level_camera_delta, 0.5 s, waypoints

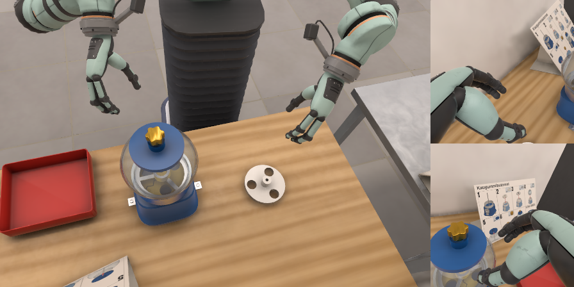R -139 473 370, 48 84 -25, -50 3 -87, 56, tips 13 5 104, 18 73 106, 3 74 105. L 191 485 339, -44 90 3, 8 0 100, 54, tips 13 -8 105, 18 -73 105, 3 -75 105. Camera 825, 7 86 50, 100 -8 0

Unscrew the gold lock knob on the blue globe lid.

R547455449521513534492t500505500i500498500m500497500 L501500500500501499501t500502500i500501500m500501500
